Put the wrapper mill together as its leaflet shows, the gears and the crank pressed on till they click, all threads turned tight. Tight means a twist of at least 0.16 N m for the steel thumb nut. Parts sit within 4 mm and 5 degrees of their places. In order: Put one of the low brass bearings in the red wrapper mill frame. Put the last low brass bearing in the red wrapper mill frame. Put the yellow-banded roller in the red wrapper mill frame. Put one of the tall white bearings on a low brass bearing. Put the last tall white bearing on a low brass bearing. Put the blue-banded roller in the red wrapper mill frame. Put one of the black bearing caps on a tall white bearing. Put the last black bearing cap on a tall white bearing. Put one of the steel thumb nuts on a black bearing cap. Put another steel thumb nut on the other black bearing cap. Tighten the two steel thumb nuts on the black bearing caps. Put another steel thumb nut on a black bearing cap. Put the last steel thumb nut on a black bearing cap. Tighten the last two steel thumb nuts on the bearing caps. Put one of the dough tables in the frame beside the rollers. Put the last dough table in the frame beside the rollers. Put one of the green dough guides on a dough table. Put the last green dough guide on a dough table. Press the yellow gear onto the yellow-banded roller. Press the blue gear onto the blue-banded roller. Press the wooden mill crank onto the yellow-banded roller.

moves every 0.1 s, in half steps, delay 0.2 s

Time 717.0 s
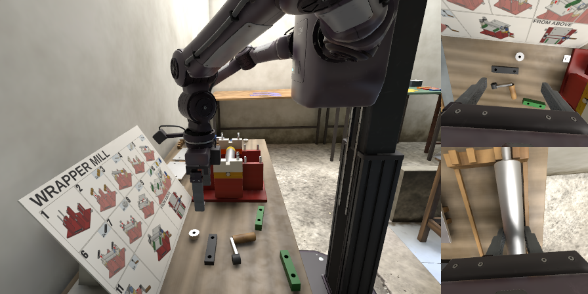C520 R476606570500600500506500600036e539499550 L491582372500600500508500600105e530482317

R525440420500496500500 L515568465500498500500e511546488
R530448400500490500500 L511564474
R531452396500482500500 L506550485
R527454402500476500500 L501534494
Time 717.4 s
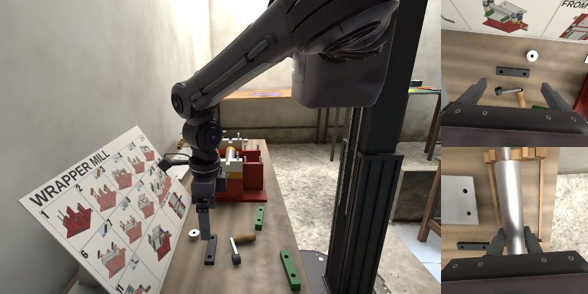C520 R480595554500600500503500600036e547492556 L494597365500600500507500600105e533491314

R526458408498468500500e505482503 L502516500
R527460410498462500500e500482500 L502504500
R528458408500452502500e491482494
R528458406500444500500
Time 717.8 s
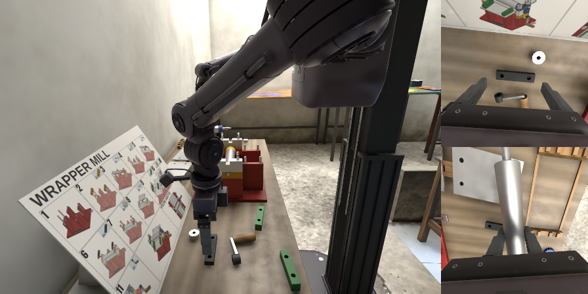C520 R487585531500600500474500597036e550488557 L494602365500600499507500600105e532492315

R525458409500440500500
R524460413500438500500
R528458406498430500500e470472480
R531452394498422500500e460452469
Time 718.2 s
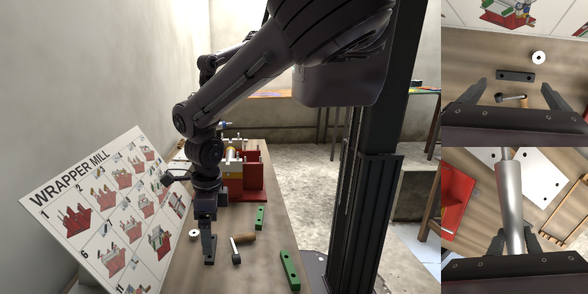C520 R493576511500600501433500574036e547485556 L494602365500600500507500600105e532492315

R532452391500422500500e452454461
R535456389500426500500e447448449
R536468385498442500500e442454438
R534478385498462500500e439468431
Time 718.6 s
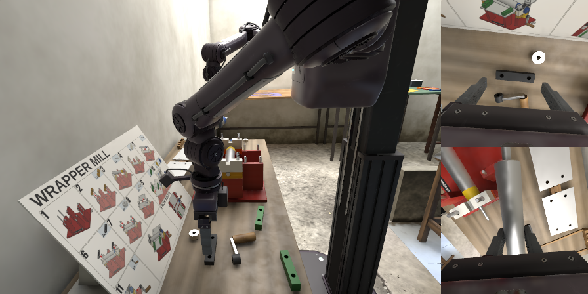C520 R500567487500600501403500525036e537474547 L494602365500600500507500600105e532492315

R534488385498476500500e437484424
R533496389498484501500e440494421
R530502409e451500425
R524504430e464504441
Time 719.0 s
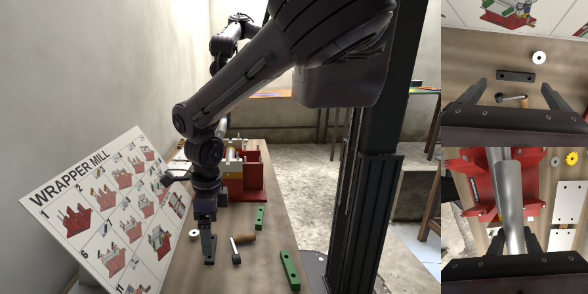C520 R507566462500600501400500507036e523470530 L494602364500600500507500600105e532493315

R516510455498500500500e475510461
R511520474e482516473
R505528489e487520484
R502530499e491520494
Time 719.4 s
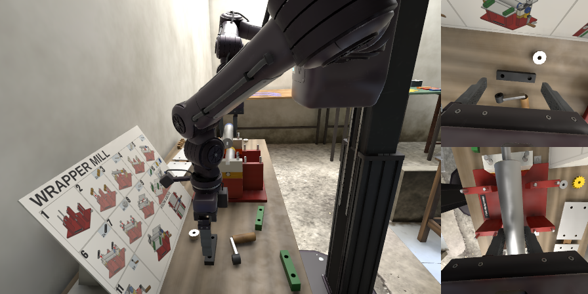C520 R509571452500600501400500507036e517472520 L494602364500600500507500600105e532493315

R501518502e496512499
Re500502500
hold
hold
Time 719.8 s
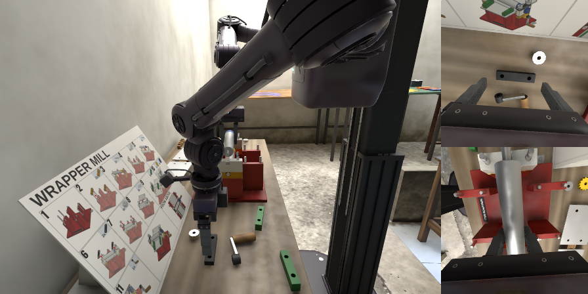C520 R509575452500600501400500507036e516474518 L494602364500600500507500600105e532493315

hold
hold
R501496504
R503498505
hold
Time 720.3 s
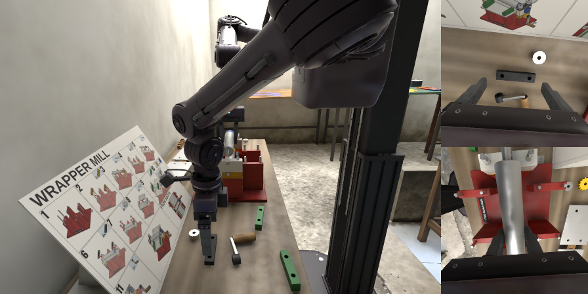C520 R509575452500600501400500507036e516474519 L494602364500600500507500600105e532493315

R503496503
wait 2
R502498500
R502502500498500501500
R504504501
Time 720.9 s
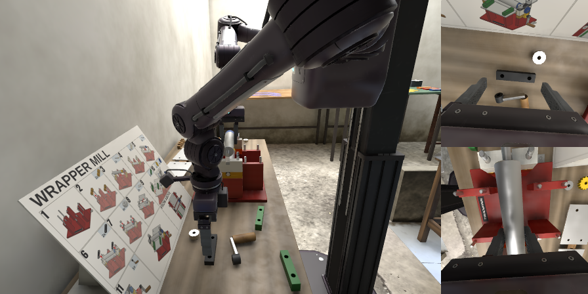C520 R509575453500600500400500507036e516474519 L494602364500600500507500600105e532493315

R503506503
R501506502498502500500
R502506500
R502504500
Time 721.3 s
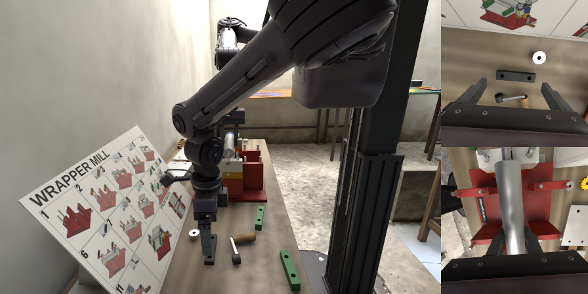C520 R509577453500600499400500508036e515476519 L494602364500600500507500600105e532493315

R504504501
R504506501
R502506500
R502504500
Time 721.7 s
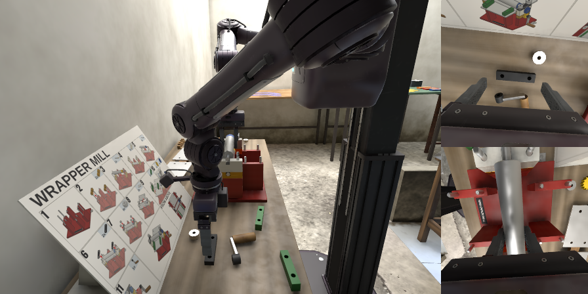C520 R510580453500600499400500508036e515477519 L494602364500600500507500600105e532493315

R501504502
R501506502
R501506502
R504508501500500500514
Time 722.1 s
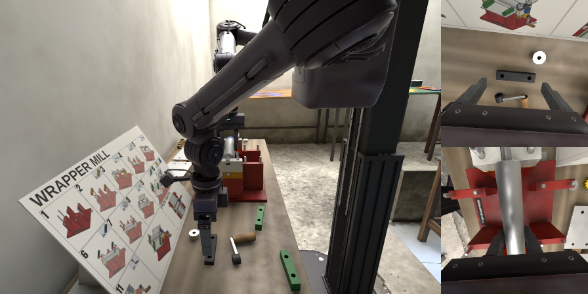C520 R509582453500600499400500508036e515479519 L494602364500600500507500600105e532493315

hold
R501498502
R501498502
hold
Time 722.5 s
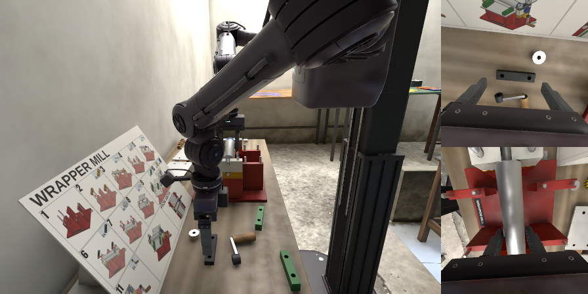C520 R509582453500600499400500508050e514479519 L494602364500600500507500600105e532493315

hold
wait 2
L501512504
L502528507
L503538505500502500500e490526508
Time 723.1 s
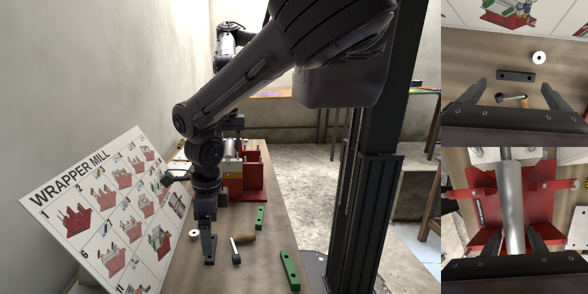C520 R509582453500600499400500508050e514479519 L494603365500600500507500600105e531493315

L501538502e492530508
L501532502
L501520502
L502508500
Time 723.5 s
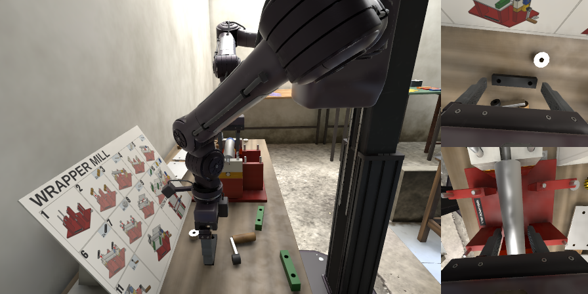C520 R509582453500600499400500508050e514479519 L494611365500600500508500600105e529498317

hold
L501498502
L501498502500500500474
hold
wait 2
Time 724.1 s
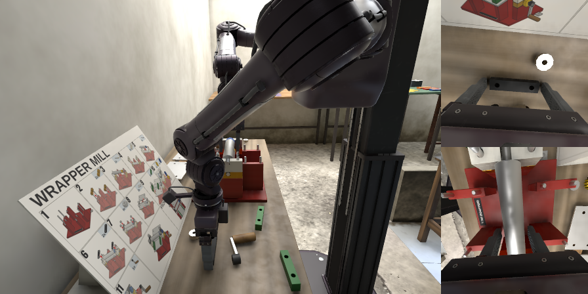C520 R509582453500600499400500508050e514479519 L494613365500600500508500600105e529499317

hold
hold
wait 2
L501476502
R501496502 L503454505500496502500
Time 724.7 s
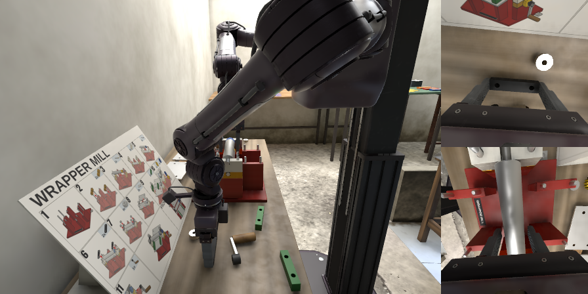C520 R509582453500600499400500508050e514479519 L494613365500600500508500600092e529499317

R503478503 L508446518500484500500
R503458503 L513446538500470500500
R500440508500496500500 L515440562500454500500
R498430516500492500540 L517436579498440500500e460488529
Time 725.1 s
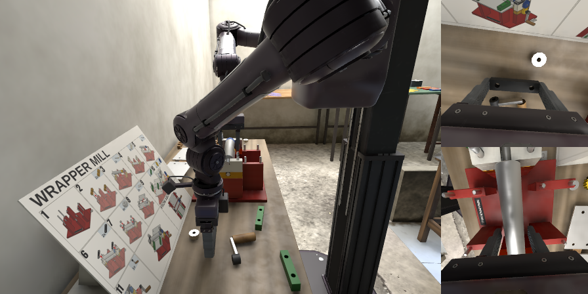C520 R509578453500600499400500508050e516477520 L495602370500600500495500600092e531496316

R497444526500486500540 L521430588498432500500e448482540
R494468538500480500540 L524426593500428500500e444478548
R493482544500476500540 L525424595500426498500
R494488548500472500540 L523424595500426498500e439426577
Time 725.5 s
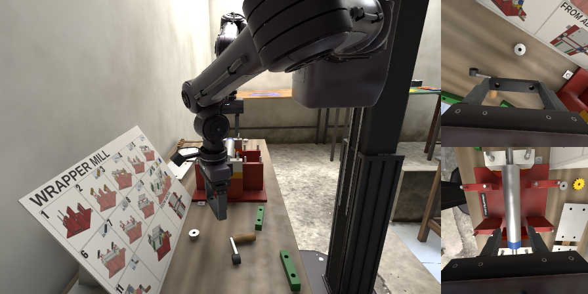C520 R509567457500600499400500500050e521470526 L499589385499600500454500589092e521492324

R491492558500466500539 L522426592500424500500e446394591
R488496569500462500500 L522426590500426500500e463404589
R488504578500458502500 L524438585500432498500e473434580
R486514585501452502500 L518454573500440500500e480452571
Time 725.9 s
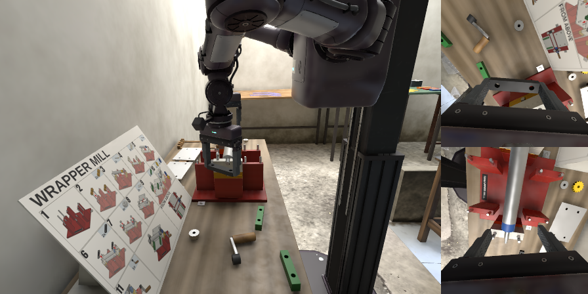C520 R506564471500600499404500472098e529469536 L504571409500600499410500544092e510474341

R483532591502446500500 L513474555500454500500e487466559
R480548594500444500500 L509490537500470500500e490484541
R480558594500444500500 L506512518502484500500e491504520
R482562593501444502500e538544539 L503526505
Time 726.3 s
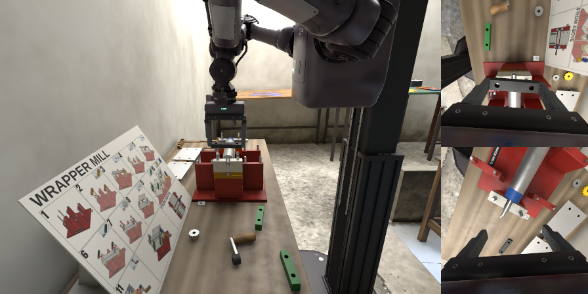C520 R502571491500600499422500437106e539472548 L507564422500600499401500510092e507466355

R484562593501446502500e536562536 L502518499
R484562593502446500500e532560529
R485558589502448500500e528548522 L502498499500500500500
R485554581501452502500e519538513
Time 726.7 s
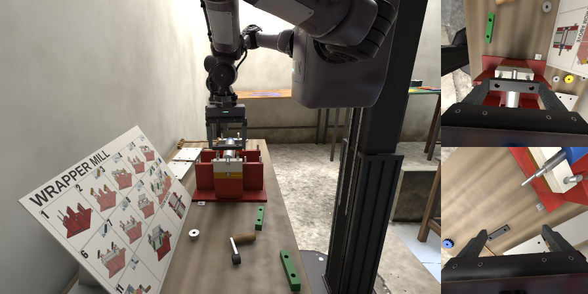C520 R497586512501600499454500411106e548484556 L507568423500600500400500508092e506468356

R488550561501462502500e509530506
R491544541502474500500e500528500 Le500502502
R497538520500486500500
R501532504 L503500497
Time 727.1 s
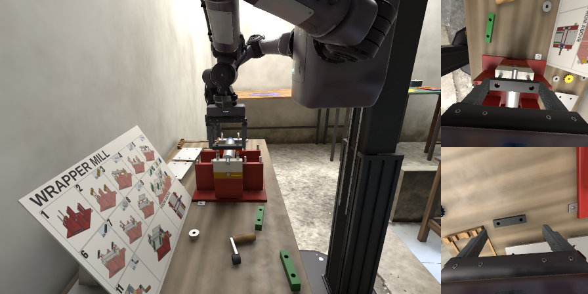C520 R495597527500600500482500402106e551491558 L507568423500600499400500508092e506468356

R500518498 L503500497
R501504496
hold
hold
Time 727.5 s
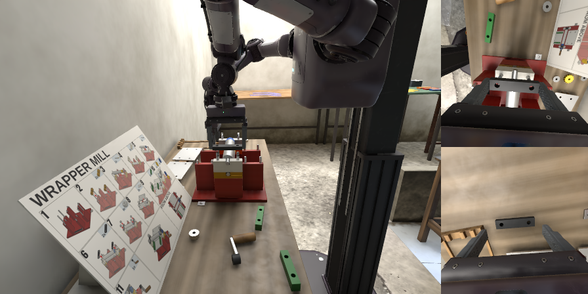C520 R494602528501600500484500401106e550493557 L507568422500600499400500508092e506468356

R502498499
hold
R503498497
L501500496
R501496496
hold
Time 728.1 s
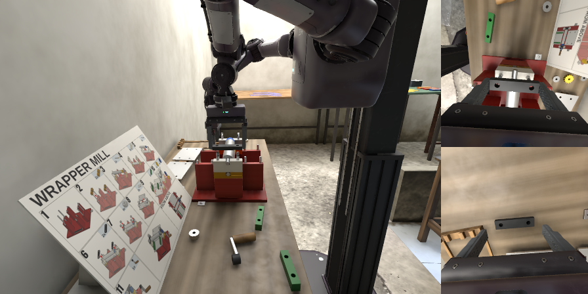C520 R495602527500600500484500401106e550493557 L507568422500600499400500508092e506468355

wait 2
L502500499
L503504497
L503508497
L502510499502500499500
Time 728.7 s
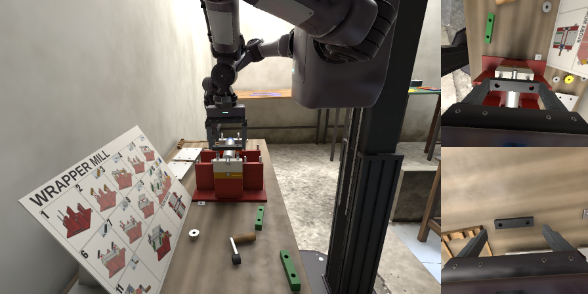C520 R494602527500600500484500401106e550493557 L507569422500600499400500508092e506468355

L502510499
L501508496
L500508498
L502508499
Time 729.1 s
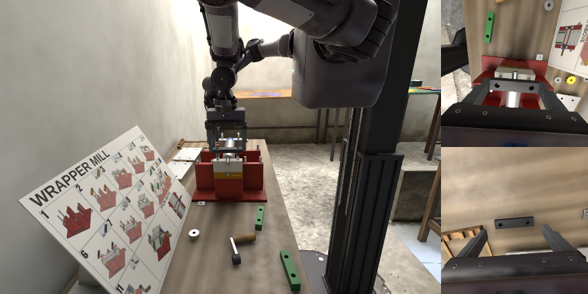C520 R494602527500600500484500401106e550493557 L507571422501600500400501508092e506470355

L502510499
L502510499
L502508499
L502508499
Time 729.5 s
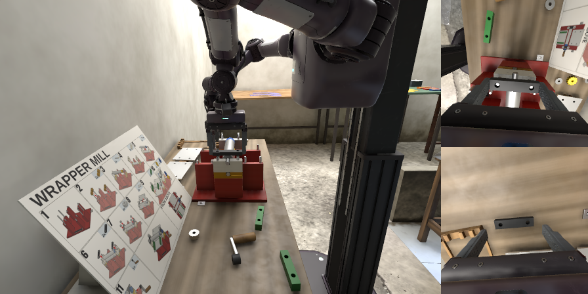C520 R494602527500600500484500401106e550493557 L507573422501600500400501508092e505471356

L500508498
L501508496
L503510497
L502510499
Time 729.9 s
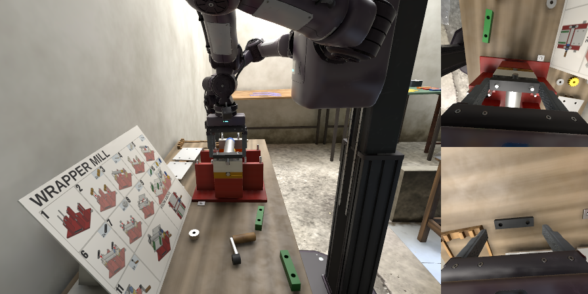C520 R494602527500600500484500401106e550493557 L507575422501600500400501508092e504473356

L502506499500500502514
hold
L502500499500500500500
hold
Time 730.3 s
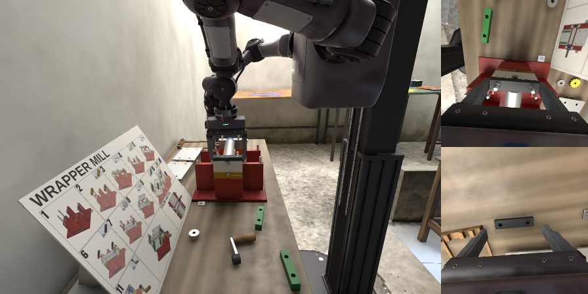C520 R494602527500600500484500401106e550493557 L507577422500600500400500508092e504474357

hold
hold
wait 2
R504514499
R506530500501500502500
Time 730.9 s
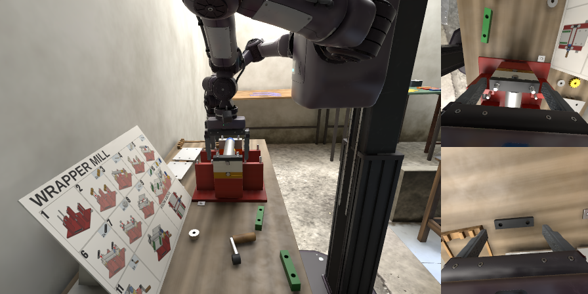C520 R494602527500600500484500401106e550493557 L507577422500600500400500508106e504474357

R504538499
R502538499
R502532499
R502522499
